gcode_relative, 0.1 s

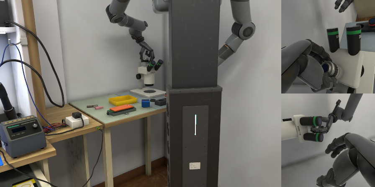R 430 -6 961, 90 -21 -38, 43 60 68, 60, tips 16 8 124, 27 85 125, 6 85 125, -13 40 66. L 612 181 995, 3 15 -99, 13 98 15, 35, tips 18 -21 124, 26 -73 125, 6 -72 124, -14 -43 56. Base. Camera -1078 251 1178, 97 -2 -24, -2 -100 -2

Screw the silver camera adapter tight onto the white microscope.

T2 G91 G1 X-0.1 Y0.4 Z-0.2 A0.0 B0.2 C11.0 S40.2
